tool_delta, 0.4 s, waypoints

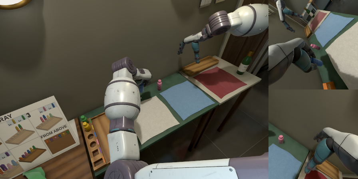R 297 501 770, 0 100 0, -54 0 84, 119, tips 21 -14 152, 30 130 154, 6 130 155. L -13 587 626, -16 94 31, -89 0 -47, 22, tips 21 -35 154, 30 -77 155, 5 -77 154. Base. Camera 718, -7 70 71, 99 10 0

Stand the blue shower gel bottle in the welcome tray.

R500500500i500500500m500500500 L510577464500501500485t502484496i500511497m501505498 B500500500
